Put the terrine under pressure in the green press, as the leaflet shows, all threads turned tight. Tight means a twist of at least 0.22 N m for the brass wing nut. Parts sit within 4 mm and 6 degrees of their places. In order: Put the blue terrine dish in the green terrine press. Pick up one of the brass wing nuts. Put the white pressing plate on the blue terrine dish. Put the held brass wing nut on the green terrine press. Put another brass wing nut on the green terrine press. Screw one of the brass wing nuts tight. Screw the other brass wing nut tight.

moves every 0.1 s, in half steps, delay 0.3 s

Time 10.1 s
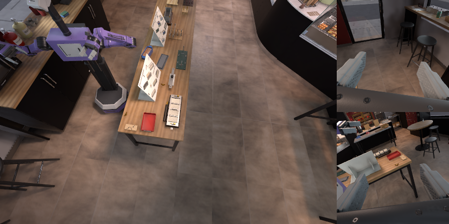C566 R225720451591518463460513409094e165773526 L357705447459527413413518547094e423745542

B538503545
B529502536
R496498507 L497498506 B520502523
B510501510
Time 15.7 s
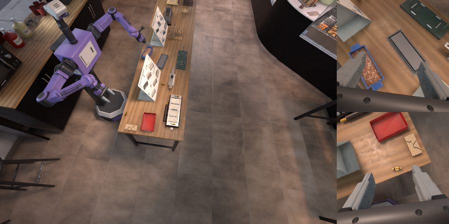C566 R394769395549585482463501407068e291735373 L456777583550577539557504418094e371730623

R508666511501506504500e542520498 L476620610481434510500
R506660509e541524499 L479626596483442505500
R501648507501502501500e542526501 L482626579486452505500
R499622504e534520500 L488610554490468501500
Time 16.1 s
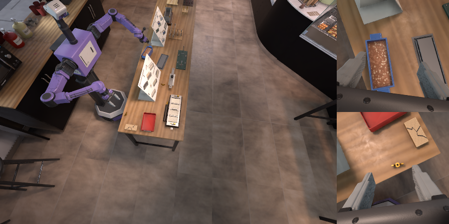C566 R397792398544587480459500409068e296735373 L453792599531584545580502441094e370733625

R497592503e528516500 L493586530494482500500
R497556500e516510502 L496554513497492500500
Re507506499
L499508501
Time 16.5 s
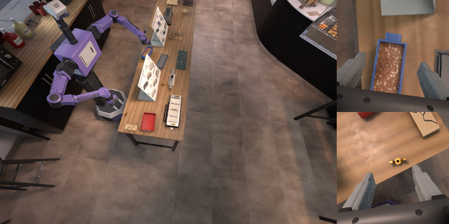C566 R398816399543588479457500410068e304739373 L451813612517588545593500464094e370738624

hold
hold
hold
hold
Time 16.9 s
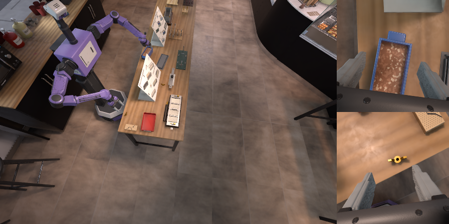C566 R397820399543588479457500410068e305740373 L450816612516588544594500465094e371739624

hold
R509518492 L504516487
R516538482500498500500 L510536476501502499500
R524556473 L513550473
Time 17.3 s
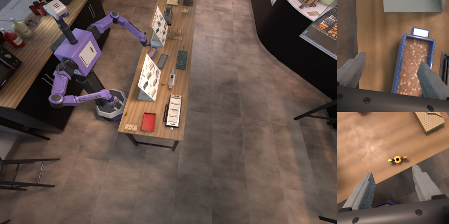C566 R397820399543588479457500410068e305740373 L450816612516588544594500465094e371739624

R527562471500496500500e524508505 L510556479e526518481
R527560473e531516506 L506552489
R523554478e528518506 L501550496
R521550485500498500500 L499546501
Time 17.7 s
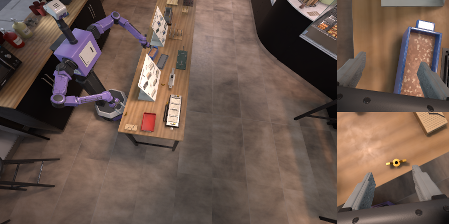C566 R401827395543588480458500409068e309741373 L452823609517588545594500465094e375740621

R523548486 L500544500
R523546489 L501542499
R521542490 L500542497
R516530493 L500552500
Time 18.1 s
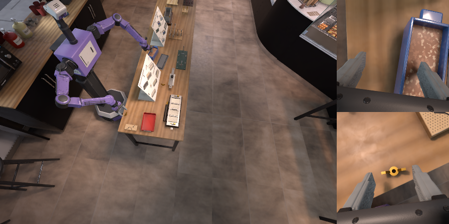C566 R404834392543588480459500409068e313743374 L452829609517588545593500464094e377742619

L499560501
L499560501
L499558501
L513512504500500503500 B500500500
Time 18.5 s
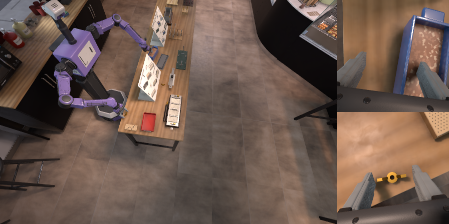C566 R406840390544588481460500408068e318745376 L452831608521587545594495466092e378743619

L513512504
hold
hold
hold
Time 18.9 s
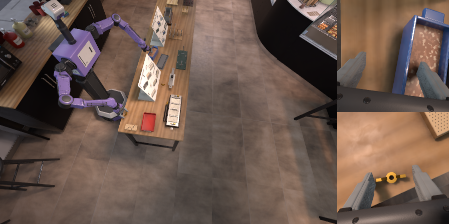C566 R406841390544588481460500408068e318746376 L452832608525586544594490467093e376744620

L501510504
R504500504 L500508506
L500506506
L497504506
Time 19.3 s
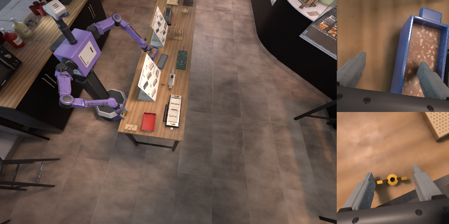C566 R406841390544588481460500409068e318746376 L454831608525586544594491466094e376743620

hold
L496502504
L496496504
R500500500 L499478501
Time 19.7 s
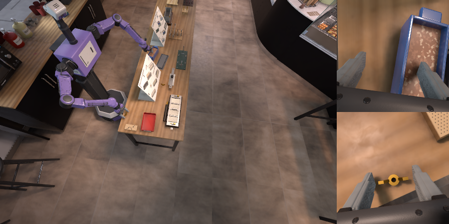C566 R407841391544588481460500408068e318746376 L454831608524587544594492466094e376743620

L501456501
L504436499
L510432502
L528442506501500504500
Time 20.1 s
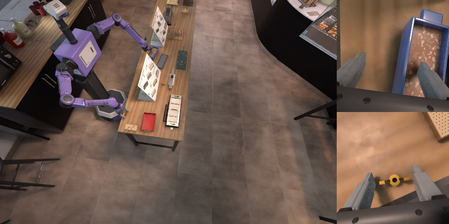C566 R407841391544588481460500408068e318746376 L453830609522587544594493466094e376743620

L549458511501500507500
L568474515503502511500
L572486516503502511500
L566492514504502510500
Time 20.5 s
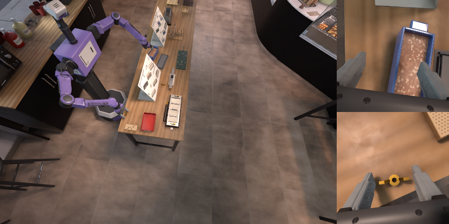C566 R407841391544588481460500408068e318746376 L457819610521587545594495466094e376740620

L552494511
L532494507
hold
L506498503500500500500
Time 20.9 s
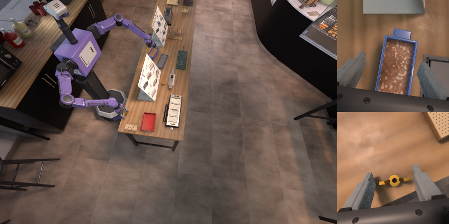C566 R407841391544588481460500408068e318746376 L467817612516587546594501465094e383739614

hold
hold
L496516487
L492534474500502497500
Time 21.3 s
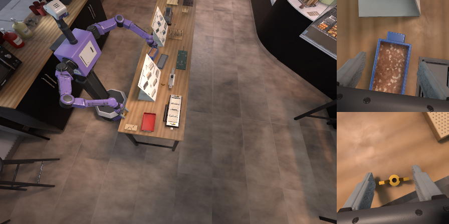C566 R407841391544588481460500408068e318746376 L470817612516587546594501465094e386740611

L492548472
L493552479
L497550489
L497550497
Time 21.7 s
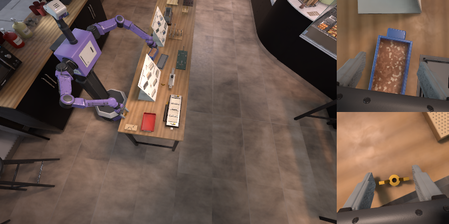C566 R407841391544588481460500408068e318746376 L469821610517587546594501465094e386741610

L499546499
L497546500
L500542500
L500540500
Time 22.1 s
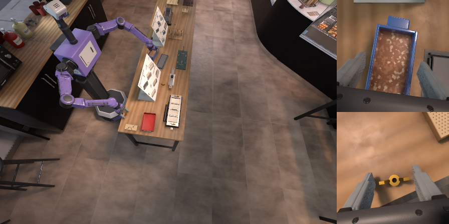C566 R407841391544588481460500408068e318746376 L468828608517587546593501464094e387743608

L500536500
L500534500
L499524501
hold
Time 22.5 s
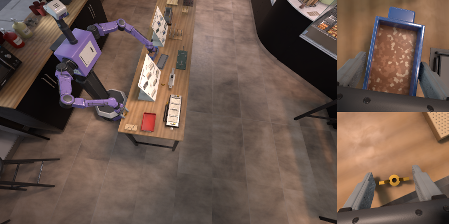C566 R407841391544588481460500408068e318746376 L468835608517587546593501464094e389746606

hold
hold
hold
R500500500500500500460 L500500500500500500460
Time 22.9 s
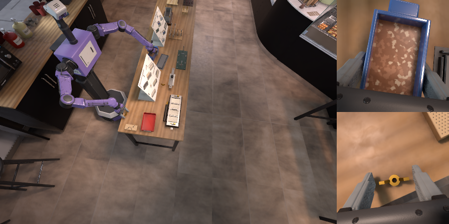C566 R407841391544588481460500408068e318746376 L468838608517587546593500464094e389749605

R500500500500500500460 L500500500500500500460
R500500500500500500460 L500500500500500500460
R500500500500500500490 L500500500500500500490
R500500500500500500490 L500500500500500500490
R500500500500500500490 L500500500500500500490
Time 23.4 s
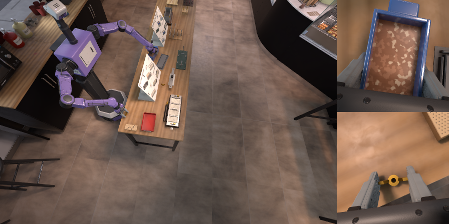C566 R407841391544588481460500408049e318746376 L468838608517587546593500464084e389749605

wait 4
R500470500 L500472500
R499438499 L500440500
R499396499 L501396499
R496370499 L499362496499500499500
R493358498 L496338487499506499500
R496358499 L496336479499510499500
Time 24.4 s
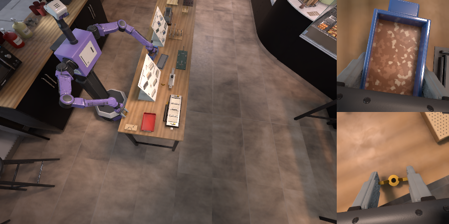C566 R408836391543588481460500408049e315743375 L469835609517587546593501464085e388746607

R497378500 L496340467499520499500
R500404500 L496348456499528499500e469456531
R499440499 L494358442499536499500
L491368431499544499500
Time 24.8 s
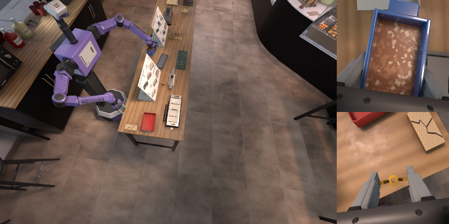C566 R407817391544588481460500408049e310738374 L468815608518587545592501462085e385738612

L490382423500548497500
L491394422501550499500
L491402419501550499500
L491406419500550500500
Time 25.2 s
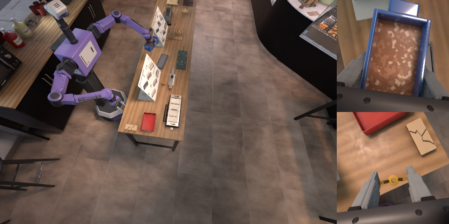C566 R407804391543588481460500408049e307735373 L467792599527588540582500443085e379730617

L490406421499552499500
L488406419499552499500
L487406421499552499500
L485406419500552497500
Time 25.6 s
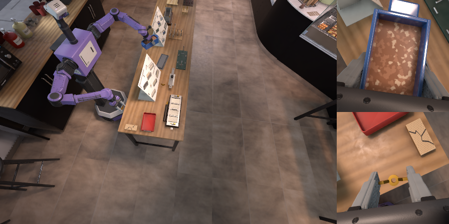C566 R407804391543588481460500408049e307735373 L466780588536587533566501425085e377728618

L487408421500550497500
L485410419500550497500
L485410422499550499500
L484414423500548500500
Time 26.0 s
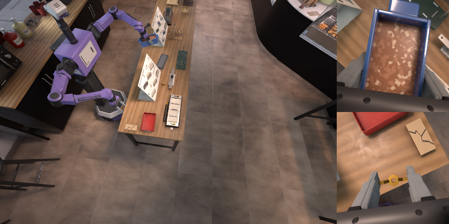C566 R407804391543588481460500408049e307735373 L465767576544587520542500409085e376724618

L485426436500540500500
L488440450500530500500
L490460470499520499500
hold
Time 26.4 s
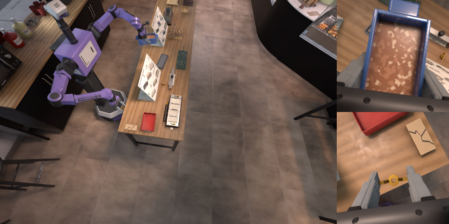C566 R407804391543588481460500408049e307735373 L463754563549587507515500401085e376720617

hold
L496492499500500500500
L496492499
hold
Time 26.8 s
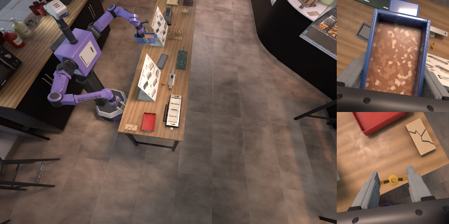C566 R407804391543588481460500408049e307735373 L462747557549587500500500400085e377718615

hold
hold
hold
R494498500 L492490500
